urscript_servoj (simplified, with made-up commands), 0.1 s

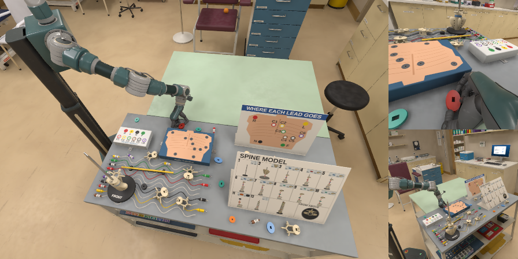R joints 63 43 -107 58 -107 93 25, 446 -455 -4, 9 -49 -87, -99 -16 -1, 25, tips 18 19 106, 17 73 106, 6 44 70, -10 40 62, -21 39 56. Torso joints 790. Base. Camera 207 -1132 969, 25 52 -82, 87 -48 -5
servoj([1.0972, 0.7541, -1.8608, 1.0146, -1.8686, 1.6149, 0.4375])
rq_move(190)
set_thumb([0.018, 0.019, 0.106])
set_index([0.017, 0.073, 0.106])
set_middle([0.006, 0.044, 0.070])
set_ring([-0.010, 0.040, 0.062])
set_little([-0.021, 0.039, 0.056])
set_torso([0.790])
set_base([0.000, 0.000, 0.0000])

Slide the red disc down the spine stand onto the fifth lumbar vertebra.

servoj([1.1004, 0.7593, -1.8623, 1.0232, -1.8676, 1.6200, 0.4378])
rq_move(229)
set_thumb([0.017, 0.027, 0.105])
set_index([0.018, 0.067, 0.105])
set_middle([0.006, 0.044, 0.067])
set_ring([-0.010, 0.040, 0.060])
set_little([-0.020, 0.040, 0.055])
set_base([0.000, 0.000, -0.0001])
